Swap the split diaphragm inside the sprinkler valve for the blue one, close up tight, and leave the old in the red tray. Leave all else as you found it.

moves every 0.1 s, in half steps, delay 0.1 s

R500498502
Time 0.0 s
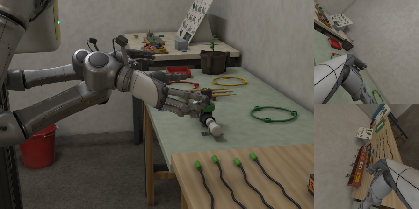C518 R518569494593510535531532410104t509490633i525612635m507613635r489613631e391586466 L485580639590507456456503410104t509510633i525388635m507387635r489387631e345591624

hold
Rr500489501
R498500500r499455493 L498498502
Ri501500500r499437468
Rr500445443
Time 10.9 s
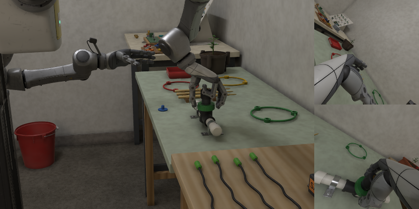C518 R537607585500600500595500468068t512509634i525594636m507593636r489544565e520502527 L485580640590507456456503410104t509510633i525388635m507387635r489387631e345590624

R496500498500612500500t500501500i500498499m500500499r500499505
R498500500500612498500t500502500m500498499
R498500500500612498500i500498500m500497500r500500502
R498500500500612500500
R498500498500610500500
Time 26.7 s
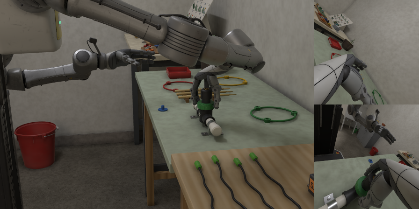C518 R537607585500600498441501581065t512510634i526591636m507592636r489544571e511542497 L485580639590507456456503410104t509510633i525388635m507387635r489387631e344590624

R496496502504524498500
hold
hold
R496498500500498498500t500502500i500499500m500498499
R496498498t501505500i500495500m500494499
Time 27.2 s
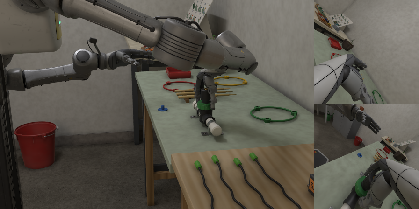C518 R537607585500600500467500594065t512510634i526591636m507592636r489544571e509542489 L485580639590507456456503410104t509510633i525388635m507387635r489387631e345591624

R498498498500498500500t501508500i500492500m500491500
R498498500500498500500t502510500i500489500m500490500
Rt502511500i500489500m500489500
R498498500500490500500t500499500i499499500m500499500
R498498500498454500500t501520496i498492498m500491497r500500498
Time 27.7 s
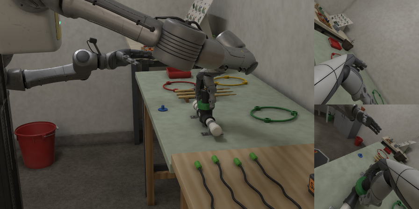C518 R537607585500600500466500594051t513516634i526583636m507583636r489544571e509542489 L485580639590507456456503410104t509510633i525388635m507387635r489387631e345590624

R498498500498414500500t504540488i497482495m500482493r500500497
R498498502500396500500t506553479i497472492m499474490r500500497
R498496502500392500500t506552480r500500497
R498496502498390500500t506553478i497471492m500472490r500500497
R498496502496390500500t506552478r500500497
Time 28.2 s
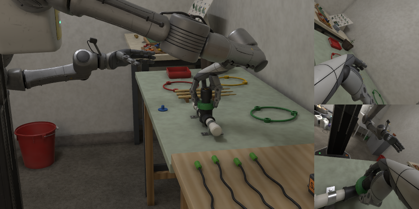C518 R537607585500600501412500547047t513519634i526582635m505582635r489544568e514540509 L485580639590507457456503410104t509510633i525388635m507387635r489387631e345591624

R496496502496392500500t506553478r500500497
R496496502498392500500t506553478r500501497
R496496502498390500500t506553478r500501497
R496496502498390498500t506553478r500501497
R496496502498392498500t506553478
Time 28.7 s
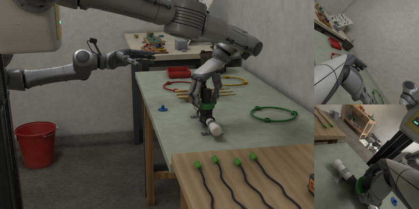C518 R537607585500600501413500450047t513518634i526582635m507582635r489544563e515531534 L485580639590507456456503410104t509510633i525388635m507387635r489387631e344590624

R498496502496392500500t506553478r500501498
R498496502496390500500t506553478
R498496500498390500500t506553478r500502499
R498496500500390500500t506552478
R498496500498392500500t506552478
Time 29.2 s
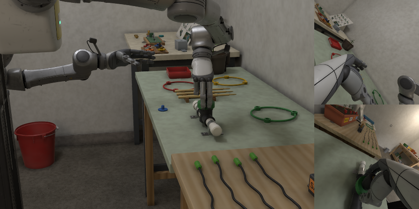C518 R537607585501600500496500400047t513519634i527582635m507583635r489546560e517519539 L485580640590507456456503410104t509510633i525388635m507387635r489387631e344590624

R498496500498392500500t506552478m499471489
R498496500500392500500t506552478
R498496500500392500500t506552478
R498496500500392498500t506552478
R498496500500394500500t506552478
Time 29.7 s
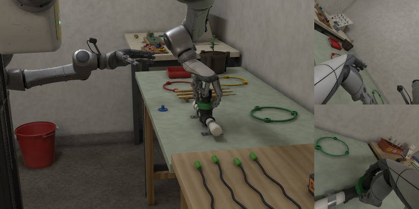C518 R537606585500600500583500445047t513519634i526582635m507583635r489547560e520505530 L485580640590507456456503410104t509510633i525388635m507387635r489387631e344590624

R498496500498394500500t506552478
R498496500500394500500t506552478
R498496500500394500500t506553478
R498496500500394500500t506553478
R498496500502400502500t506553478
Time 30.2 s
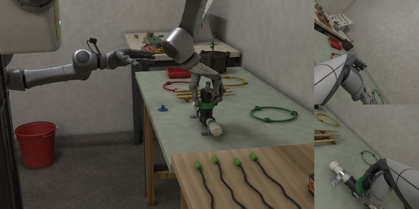C518 R537606585501600499587500550047t513519634i526582635m507583635r489547560e520490513 L485580639590507456456503410104t509510633i525388635m507387635r489387631e345591624

R498496500502438502500t506553478e496476492
R498494500t506553478
R498494500t506553478
R500494500t506553478e500502498
R500496500500500500500t506552478e500502496
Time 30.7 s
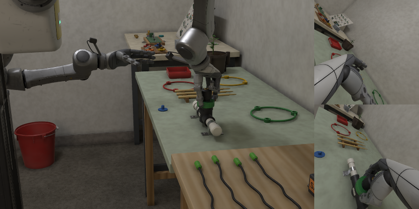C518 R536605585501600500562500578047t513519634i527582635m507583635r489547560e519487512 L485580640590507456456503410104t509510633i525388635m507387635r489387631e344590624

Rt506552478e500502498
Rt506552478
Rt506553478
Rt506553478
Rt506553478 Lm500501500
Rt506553478 Li497500500m499516499r500509501
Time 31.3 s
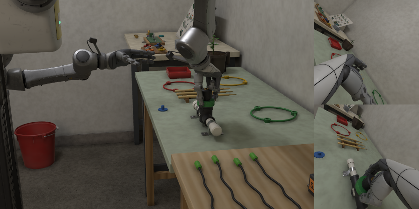C518 R537605585500600500562500578047t513519634i527582635m507582635r489547560e519487511 L485580639590507456456503410104t509510633i525388635m507388635r489387631e345590624

Rt506553478 Li494500500m498543486r499540495
Rt506553478 Li493500500m499559461r500566467
Rt506553478 Li494500500m501547449r500557446
Rt506553478 Lm502522460r502529451
Rt506553478 Lm501505481r501506473
